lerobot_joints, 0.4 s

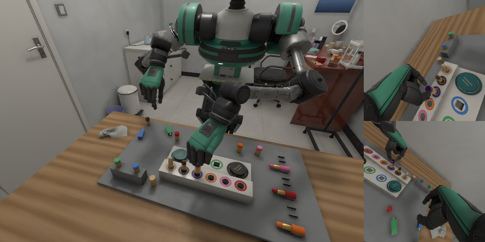R joints 20 48 -14 136 36 -94 40, 428 -219 972, 0 0 -100, 100 1 0, 18, tips 15 24 124, 15 70 125, 6 43 75, -10 40 66, -21 39 59. L joints 62 18 -58 80 42 -68 21, 593 -12 905, -1 0 -100, -87 50 1, 6, tips 15 -32 124, 15 -63 125, 7 -44 74, -10 -40 66, -21 -39 59. Torso joints 274. Base. Camera 928 51 1292, -77 -26 -59, -32 95 0
{"right_j1.pos": 20.3, "right_j2.pos": 48.4, "right_j3.pos": -13.6, "right_j4.pos": 136.2, "right_j5.pos": 36.2, "right_j6.pos": -94.4, "right_j7.pos": 40.1, "right_grip.pos": 18, "right_thumb_x.pos": 15.1, "right_thumb_y.pos": 23.9, "right_thumb_z.pos": 123.9, "right_index_x.pos": 15.5, "right_index_y.pos": 69.8, "right_index_z.pos": 125.1, "right_middle_x.pos": 6.4, "right_middle_y.pos": 43.4, "right_middle_z.pos": 74.6, "right_ring_x.pos": -9.8, "right_ring_y.pos": 40.2, "right_ring_z.pos": 66.5, "right_little_x.pos": -21.3, "right_little_y.pos": 38.6, "right_little_z.pos": 59.5, "left_j1.pos": 61.8, "left_j2.pos": 17.6, "left_j3.pos": -57.8, "left_j4.pos": 80.5, "left_j5.pos": 42.2, "left_j6.pos": -67.8, "left_j7.pos": 21.1, "left_grip.pos": 7, "left_thumb_x.pos": 14.8, "left_thumb_y.pos": -31.7, "left_thumb_z.pos": 124.1, "left_index_x.pos": 15.3, "left_index_y.pos": -62.7, "left_index_z.pos": 125.4, "left_middle_x.pos": 6.7, "left_middle_y.pos": -43.7, "left_middle_z.pos": 73.6, "left_ring_x.pos": -10.2, "left_ring_y.pos": -39.8, "left_ring_z.pos": 65.9, "left_little_x.pos": -21.3, "left_little_y.pos": -39.3, "left_little_z.pos": 59.2, "t1.pos": 273.7, "forward.pos": 0.0, "left.pos": 0.0, "turn_left.pos": 0.0}

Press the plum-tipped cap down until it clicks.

{"right_j1.pos": 20.3, "right_j2.pos": 48.4, "right_j3.pos": -13.6, "right_j4.pos": 136.2, "right_j5.pos": 36.2, "right_j6.pos": -94.4, "right_j7.pos": 40.1, "right_grip.pos": 19, "right_thumb_x.pos": 15.2, "right_thumb_y.pos": 23.6, "right_thumb_z.pos": 123.9, "right_index_x.pos": 15.4, "right_index_y.pos": 70.0, "right_index_z.pos": 125.1, "right_middle_x.pos": 6.3, "right_middle_y.pos": 43.4, "right_middle_z.pos": 74.7, "right_ring_x.pos": -9.8, "right_ring_y.pos": 40.2, "right_ring_z.pos": 66.6, "right_little_x.pos": -21.1, "right_little_y.pos": 38.5, "right_little_z.pos": 59.4, "left_j1.pos": 62.0, "left_j2.pos": 17.5, "left_j3.pos": -57.7, "left_j4.pos": 80.5, "left_j5.pos": 42.3, "left_j6.pos": -68.1, "left_j7.pos": 21.1, "left_grip.pos": 1, "left_thumb_x.pos": 15.9, "left_thumb_y.pos": -33.5, "left_thumb_z.pos": 124.1, "left_index_x.pos": 15.5, "left_index_y.pos": -58.1, "left_index_z.pos": 125.6, "left_middle_x.pos": 6.6, "left_middle_y.pos": -43.9, "left_middle_z.pos": 74.0, "left_ring_x.pos": -10.2, "left_ring_y.pos": -39.8, "left_ring_z.pos": 66.3, "left_little_x.pos": -20.9, "left_little_y.pos": -39.4, "left_little_z.pos": 59.6, "t1.pos": 273.7, "forward.pos": 0.0, "left.pos": 0.1, "turn_left.pos": 0.0}
